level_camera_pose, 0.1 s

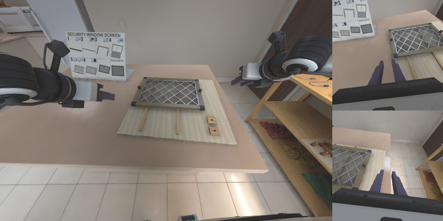R 330 268 446, 8 69 72, 99 0 -10, 30. L -231 267 344, 8 69 72, 99 0 -11, 30. Base. Head -5 45. Camera 1317, 0 71 71, 100 0 0
R582567361508569572599500490030 L442567336508569572599500489030 B500500500 E500500

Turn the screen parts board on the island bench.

R582564360508570571599500489030 L442564335508570571599500489030 E501500
